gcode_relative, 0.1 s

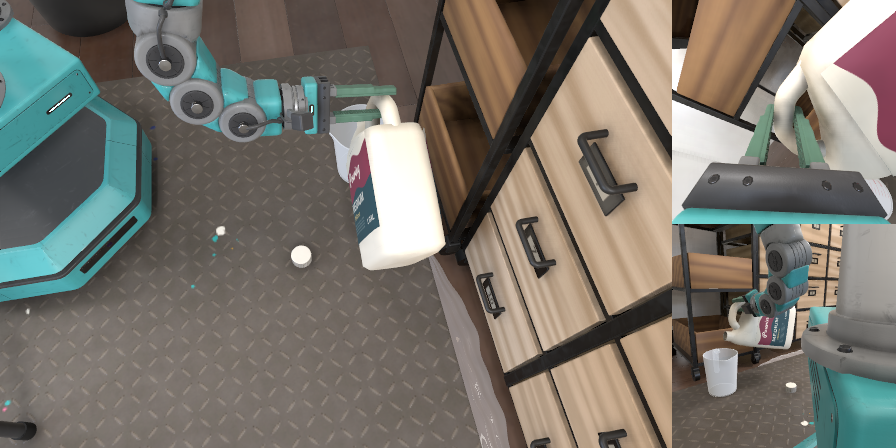R 576 422 317, 70 70 -14, 25 -42 -87, 26. Camera 815 -47 917, -27 36 -89, 82 58 -1

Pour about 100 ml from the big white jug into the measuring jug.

G91 G1 X-2.8 Y2.9 Z-1.1 A-1.3 B-0.8 C0.0 S0.6
